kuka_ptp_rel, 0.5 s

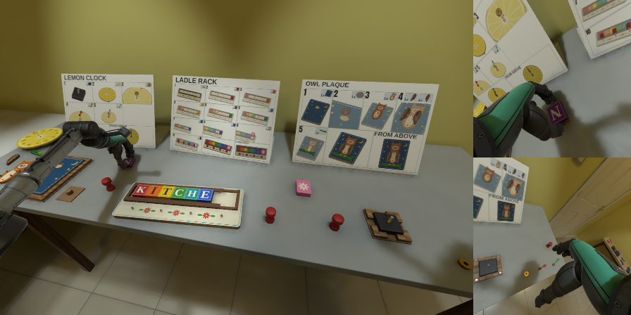R joints 115 90 -85 126 -114 100 -106, 421 -411 270, -1 0 -100, 69 -72 -1, 96, tips 15 -12 123, 21 106 124, 4 106 125, -13 107 122, -28 104 102. L joints 55 51 -30 50 54 -55 2, 624 557 25, -2 0 -100, -96 -28 2, 52, tips 15 -14 124, 24 -80 125, 6 -80 125, -10 -40 66, -21 -39 60. Torso joints 233. Base. Head 11 32. Camera 149 18 494, 76 17 -63, 20 -98 -3

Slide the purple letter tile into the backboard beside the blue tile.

L: PTP_REL {A1 -0.04, A2 -0.45, A3 -0.03, A4 -0.84, A5 -0.02, A6 0.61, A7 -0.42}
L: GRIP(25.5)
L: SET_thumb({thumb_x 1.0, thumb_y -8.4, thumb_z -1.6})
L: SET_index({index_x -0.9, index_y 3.6, index_z -0.9})
L: SET_middle({middle_x 0.0, middle_y 3.4, middle_z -1.5})
L: SET_ring({ring_x 0.0, ring_y 0.0, ring_z -3.2})
L: SET_little({little_x 0.4, little_y 0.0, little_z -2.2})
